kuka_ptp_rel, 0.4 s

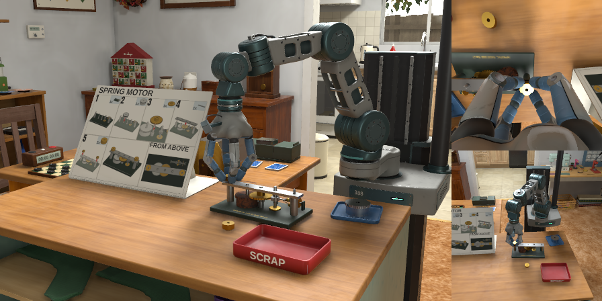R joints 1 32 19 89 0 72 105, 563 -227 83, 0 0 -100, -75 -66 0, 21, tips 0 -20 157, 20 0 157, 0 20 157, -20 0 157. Torso joints 511. Base. Camera 1602 385 423, -84 -50 -23, -51 86 -1

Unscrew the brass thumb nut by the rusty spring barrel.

PTP_REL {A1 5.26, A2 -7.41, A3 -1.72, A4 2.43, A5 0.52, A6 -0.87, A7 -45.95}
GRIP(5.5)
SET_middle({middle_x 0.0, middle_y 1.0, middle_z -0.1})
